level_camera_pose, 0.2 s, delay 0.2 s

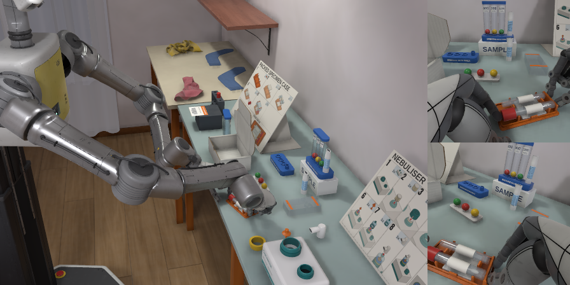R 137 941 1225, -22 91 35, 84 0 54, 1, tips 16 38 134, 17 63 136, 7 47 81, -11 44 72. L 37 943 1318, 31 83 -47, -83 0 -55, 15, tips 15 -29 134, 16 -73 135, 7 -47 80, -11 -44 71. Base. Camera 965, 0 48 88, 100 0 0
R534735556478591535584500554001t500500500i500500500m500500500r500500500 L509736580531583453417500445015t500500500i500500500m500500500r500500500 B500500500

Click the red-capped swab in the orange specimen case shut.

R533736558477591536584500554001i500500499r500501500 L508735581531582452416500446015i501502501
